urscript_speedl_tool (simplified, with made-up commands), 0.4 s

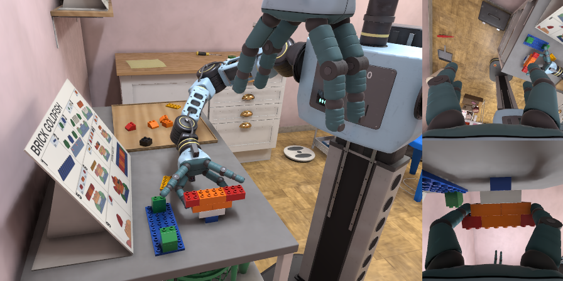R 3 445 596, 30 34 -89, 95 -3 31, 94, tips 19 -41 131, 19 69 129, -19 95 113, -19 -95 113. L 95 105 331, 0 100 0, -61 0 79, 112, tips 19 66 131, 19 -66 131, -19 -66 131, -19 66 131. Base. Camera 511, 2 45 89, 100 -4 0

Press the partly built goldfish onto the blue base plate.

right: speedl(in_tool([0.000, -0.001, 0.000, 0.00, 0.00, 0.00]), a=5)
right: rq_move(0)
right: set_thumb([0.000, -0.012, -0.002])
right: set_index([0.000, 0.007, -0.004])
right: set_middle([0.000, 0.000, 0.000])
right: set_ring([0.000, 0.000, 0.000])
left: speedl(in_tool([0.000, 0.000, 0.000, 0.00, 0.00, 0.00]), a=5)
left: rq_move(0)
left: set_thumb([0.000, 0.000, 0.000])
left: set_index([0.000, 0.000, 0.000])
left: set_middle([0.000, 0.000, 0.000])
left: set_ring([0.000, 0.000, 0.000])
set_base([0.000, 0.000, 0.000])
